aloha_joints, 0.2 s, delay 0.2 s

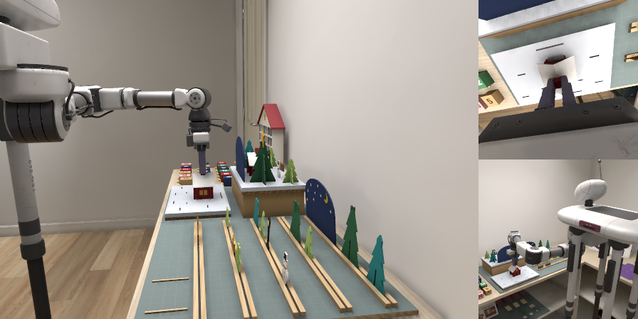R joints -96 96 88 116 84 88 -20, 594 266 120, 2 -1 -100, 0 -100 1, 13. Torso joints 643. Base. Camera 571 -772 334, 13 98 -17, 99 -14 -1
[-1.668, 1.677, 1.531, 2.022, 1.458, 1.539, -0.354, 0.12, 0.643, 0.000, 0.000, 0.000]

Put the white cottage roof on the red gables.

[-1.668, 1.671, 1.542, 2.023, 1.468, 1.532, -0.355, 0.09, 0.643, 0.000, 0.000, 0.000]
